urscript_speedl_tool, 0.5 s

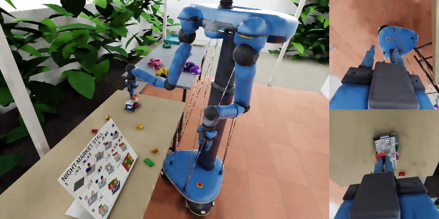R -230 765 1362, 0 100 -1, -96 0 30, 9. L 262 753 788, 0 100 0, -58 0 82, 50. Base. Camera 898, 3 55 83, 100 -5 0

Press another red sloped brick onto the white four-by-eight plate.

speedl(in_tool([0.000, 0.001, 0.027, -0.02, -0.02, 0.02]), a=5) # right
rq_move(255) # right
speedl(in_tool([0.000, 0.000, 0.000, 0.00, 0.00, 0.00]), a=5) # left
rq_move(120) # left
set_base([0.000, 0.000, 0.000])
